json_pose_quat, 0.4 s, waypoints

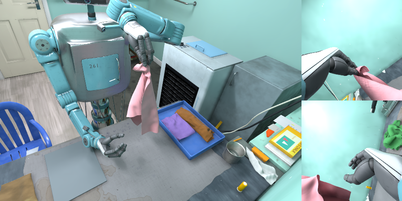R 531 -73 214, 34 71 62, 93 -35 -10, 30, tips 15 24 124, 21 70 125, 4 70 125. L 503 31 545, 46 12 -88, -88 -5 -47, 0, tips 15 -40 126, 22 -51 126, 4 -49 126. Base. Camera 945 -253 814, -62 46 -64, 53 84 9
{"right": {"position": [0.531, -0.073, 0.214], "rotation": [0.529, -0.382, -0.207, -0.729], "gripper": 0.030, "thumb": [0.015, 0.024, 0.124], "index": [0.021, 0.070, 0.125], "middle": [0.004, 0.070, 0.125]}, "left": {"position": [0.503, 0.031, 0.545], "rotation": [0.207, -0.712, 0.658, -0.134], "gripper": 0.000, "thumb": [0.015, -0.040, 0.126], "index": [0.022, -0.051, 0.126], "middle": [0.004, -0.049, 0.126]}, "base": [0.000, 0.000, 0.000]}

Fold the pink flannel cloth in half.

{"right": {"position": [0.538, -0.059, 0.214], "rotation": [0.586, -0.347, -0.239, -0.692]}, "left": {"thumb": [0.016, -0.058, 0.120], "index": [0.020, -0.039, 0.122], "middle": [0.005, -0.043, 0.123]}}
